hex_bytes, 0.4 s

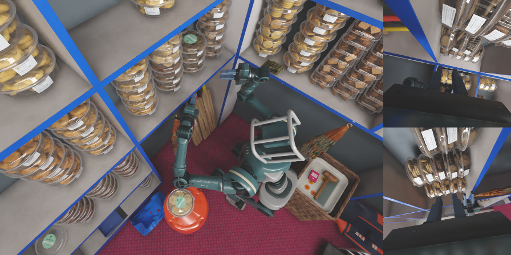R 163 735 682, -100 2 -2, 2 100 2, 24. L 18 823 602, 24 0 97, -1 -100 0, 24. Camera 1876, 0 89 46, 100 0 0

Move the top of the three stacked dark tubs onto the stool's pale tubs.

C856B28B68018867FEC7F903BA8AAC81A7117E0C85
